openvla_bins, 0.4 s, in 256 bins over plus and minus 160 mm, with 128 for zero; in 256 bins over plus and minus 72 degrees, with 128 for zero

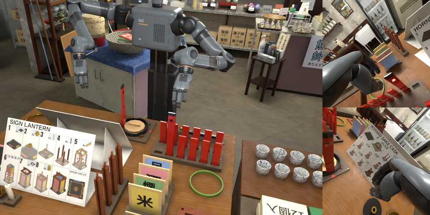R -413 -127 1480, 2 81 58, 9 58 -81, 17, tips 17 30 123, 25 63 125, 6 63 125, -13 40 67. L 74 -21 1231, -5 88 47, 24 -45 86, 22, tips 17 -26 123, 25 -65 125, 6 -66 124, -13 -40 66. Base. Camera 938, 4 -86 -51

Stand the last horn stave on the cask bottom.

59 138 167 121 169 160 44 128 128 128 128 128 128 128 128 128 128 128 128 113 144 132 128 129 129 58 128 129 128 128 126 128 128 127 128 128 128 129 128 128 128
